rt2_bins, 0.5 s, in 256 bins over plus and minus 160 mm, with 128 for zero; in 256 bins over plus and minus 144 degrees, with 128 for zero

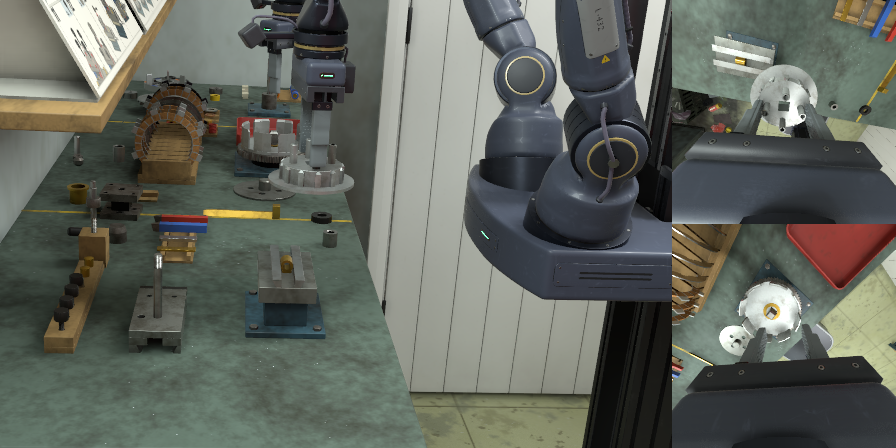R 491 -299 157, 0 0 -100, -72 -70 0, 50. L 490 302 193, 0 0 -100, 11 -99 0, 60. Base. Camera 602 1489 507, -12 -94 -33, -99 10 7

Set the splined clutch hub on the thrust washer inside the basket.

0 128 128 128 128 128 128 139 138 33 112 128 128 126 140 128 128 128
